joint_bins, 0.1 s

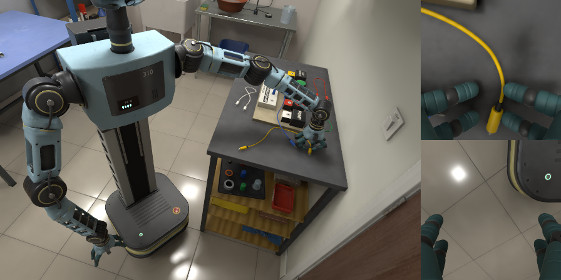R joints 18 30 -99 46 -137 19 146, 203 -291 449, 0 0 -100, 0 100 0, 112, tips 19 -66 131, 19 66 131, -19 66 131, -19 -66 131. L joints 71 61 -88 41 -87 67 19, 504 610 848, 9 8 -99, 76 63 12, 23, tips 19 20 109, 19 -20 109, -19 -20 109, -19 20 109. Torso joints 716. Base. Camera 721 -261 1612, -49 50 -72, 64 76 9

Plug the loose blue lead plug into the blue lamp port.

128 128 128 128 128 128 128 255 128 128 128 128 128 128 128 128 128 128 128 128 134 138 127 145 123 135 143 54 128 128 128 128 128 128 128 128 128 128 128 128 128 128 128 128
